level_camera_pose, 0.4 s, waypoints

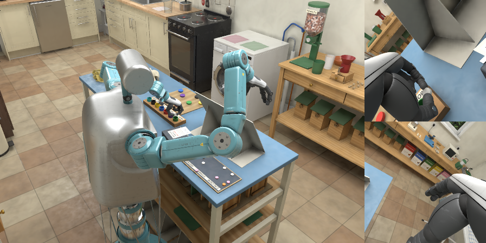R 271 603 1053, 0 100 0, 94 0 35, 96, tips 15 -12 123, 21 106 124, 4 106 125. L -45 999 1602, 0 100 0, -93 0 -37, 4, tips 18 -33 106, 19 -59 108, 6 -44 65. Base. Camera 1090, 0 55 84, 100 0 0
R568651513500600500594500535096t500500500i500500500m500500500 L489750650500600500407500463004t500500500i500500500m500500500 B500500500

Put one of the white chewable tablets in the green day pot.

L489758663500600500418500442000t500498499i501504498
